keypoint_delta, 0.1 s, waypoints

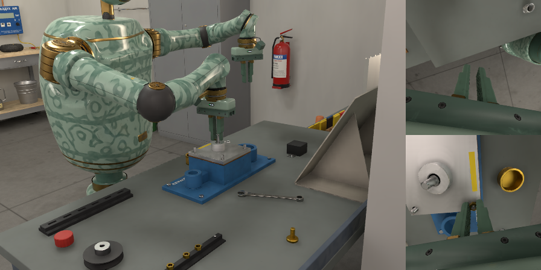R 27 390 1180, 0 100 0, -84 0 55, 12. L 157 278 1527, 0 100 0, -96 0 -28, 13. Base. Camera 491, -1 31 95, 100 4 0

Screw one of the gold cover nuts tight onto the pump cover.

R499500500509499496494499505 L500500500500500501500499501 B499500500
